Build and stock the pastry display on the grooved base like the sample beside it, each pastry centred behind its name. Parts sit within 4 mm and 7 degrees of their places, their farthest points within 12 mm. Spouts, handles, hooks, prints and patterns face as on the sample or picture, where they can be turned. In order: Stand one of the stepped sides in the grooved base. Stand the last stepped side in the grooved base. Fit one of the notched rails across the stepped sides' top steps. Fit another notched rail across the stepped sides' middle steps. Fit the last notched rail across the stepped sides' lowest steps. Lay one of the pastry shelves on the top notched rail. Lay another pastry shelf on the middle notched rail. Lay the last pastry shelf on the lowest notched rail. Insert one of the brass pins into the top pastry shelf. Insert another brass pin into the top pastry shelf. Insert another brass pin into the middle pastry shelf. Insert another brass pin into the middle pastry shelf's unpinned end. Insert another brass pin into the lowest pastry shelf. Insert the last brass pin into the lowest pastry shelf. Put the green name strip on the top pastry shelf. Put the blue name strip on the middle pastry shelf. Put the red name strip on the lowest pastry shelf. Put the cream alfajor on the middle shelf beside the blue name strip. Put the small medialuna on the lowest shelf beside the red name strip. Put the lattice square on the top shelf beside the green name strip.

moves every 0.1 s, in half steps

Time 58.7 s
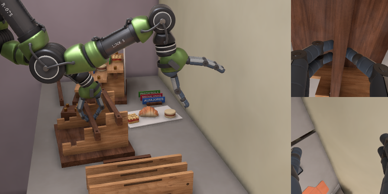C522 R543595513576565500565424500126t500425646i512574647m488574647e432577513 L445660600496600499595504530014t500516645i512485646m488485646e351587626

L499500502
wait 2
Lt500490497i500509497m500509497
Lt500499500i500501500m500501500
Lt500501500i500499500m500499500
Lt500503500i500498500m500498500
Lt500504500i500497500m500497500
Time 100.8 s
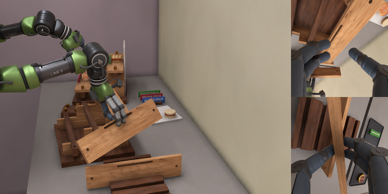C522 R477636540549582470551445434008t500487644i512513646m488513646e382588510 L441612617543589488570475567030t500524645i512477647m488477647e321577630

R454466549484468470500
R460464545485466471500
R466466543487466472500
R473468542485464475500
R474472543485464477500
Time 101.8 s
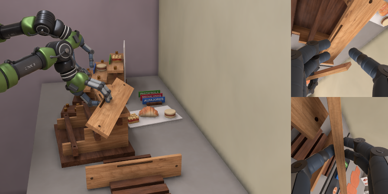C522 R465626561585551488548415480008t500487644i512513646m488513646e373585495 L441612617543589488570475567030t500524645i512477647m488477647e321577630

R457510561477466475500
R446512565480468472500
R436516571484470470500
R426520575492470467500
R416524577497470465500
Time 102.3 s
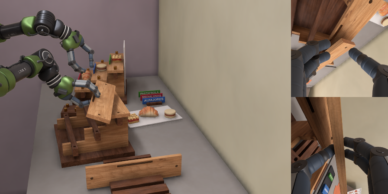C522 R452629576595530504530405501008t500487644i512513646m488513646e380585492 L441612617543589488570475567030t500524645i512477647m488477647e321577630

R408532575504468469500
R404540573509468473500
R413560569509468482500
R428576565505472489500
R460588554498480499500
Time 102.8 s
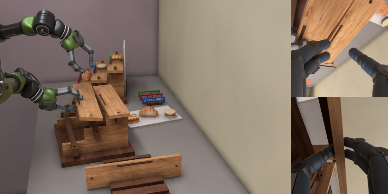C522 R435640592596514526514401501008t500487644i512513646m488513646e387586495 L441612617543589488570475567030t500524645i512477647m488477647e321577630

R491588540496488505500
R513572524495494506500
R520552514
R515528505
hold
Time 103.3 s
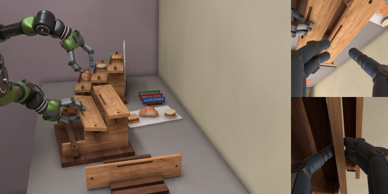C522 R437653597594517529516401505008t500487644i512513646m488513646e387588504 L441612617543589487570475567030t500524645i512477647m488477647e321577630

Rt500517493i500481491m500481491
hold
hold
R500500500501500498500
R500502500500500496500
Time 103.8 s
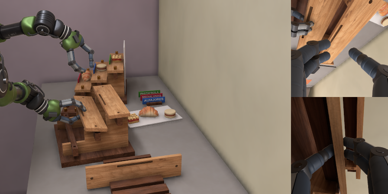C522 R437653597594517529516401505008t500487645i512512646m488512646e387588504 L441612617543589488570475567030t500524645i512477647m488477647e321577630

R500504500502500492500
R500504500503500490500
R501504503503500490500
R501504503503500490500
R501506503502500492500
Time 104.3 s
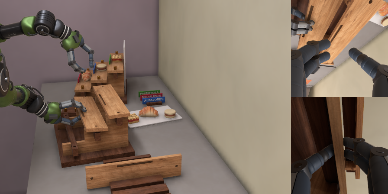C522 R437654597595510529510401503008t500487645i512512646m488512646e387588507 L441612617543589488570475567030t500524645i512477647m488477647e321577630

R500506500502500492500
R500506500502500492500
R500506500503500490500
R502510501
R500512500503500495500
